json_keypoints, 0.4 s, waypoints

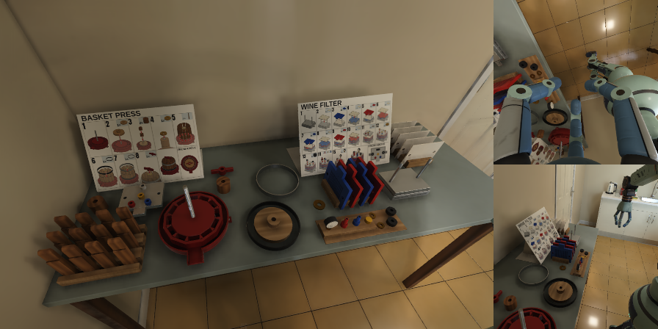R 214 -385 1141, -3 9 -100, -71 70 8, 39, tips 0 -34 147, 21 12 147, -21 12 147. Base. Head -9 44. Camera 52 197 1561, 71 -11 -69, -15 -99 0
{"arm": {"points": [217.3, -395.7, 1260.8, 235.4, -406.0, 1139.0, 193.0, -364.8, 1143.6], "thumb": [0.0, -34.0, 146.8], "index": [21.2, 12.4, 147.0], "middle": [-21.1, 12.4, 147.0]}, "base": [0.0, 0.0, 0.000], "head": [-0.155, 0.763]}

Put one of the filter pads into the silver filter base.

{"arm": {"points": [216.6, -395.7, 1261.0, 229.2, -400.5, 1139.8, 198.7, -370.7, 1143.0], "thumb": [0.0, -22.6, 146.9], "index": [18.5, 10.4, 147.1], "middle": [-18.5, 10.4, 147.1]}, "base": [-0.2, 0.0, 0.000]}
